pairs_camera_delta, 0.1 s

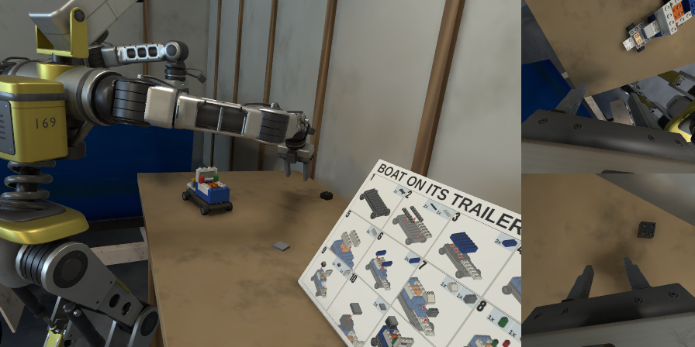R 125 5 1263, 9 81 58, 88 21 -42, 54. L -281 -184 1209, -9 96 27, -22 25 -94, 76. Base. Camera 419, 9 -96 -27

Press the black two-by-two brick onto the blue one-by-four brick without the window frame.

R: position x=+56 y=+11 z=+10 rotation rx=+4.7 ry=+10.8 rz=-0.9 | L: position x=+0 y=+0 z=+0 | base forward=+0 left=+0 turn_left=+0.0
